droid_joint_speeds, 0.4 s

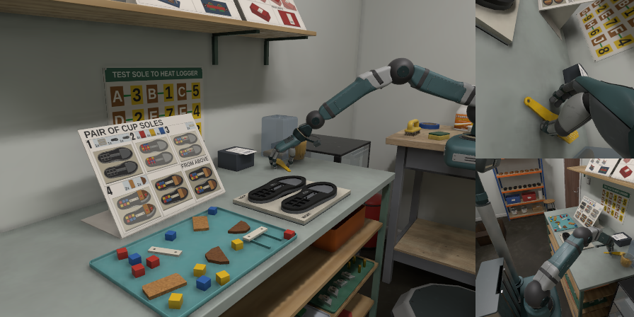R joints -29 59 69 9 -26, 712 356 17, 26 -16 -95, 65 76 4, 42, tips 15 18 125, 24 75 126, 7 75 125. Torso joints 630. Base. Camera -62 1590 422, 62 -75 -25, -77 -64 0

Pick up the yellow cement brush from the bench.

[0.03, 0.15, -0.39, 0.43, 0.48, 0.56, 0.000, 0.000, 0.000, 0.000, 0.000, 0.000, 0.000, 0.000, 0.000, 0.000, 0.000, 0.000, 0.000]
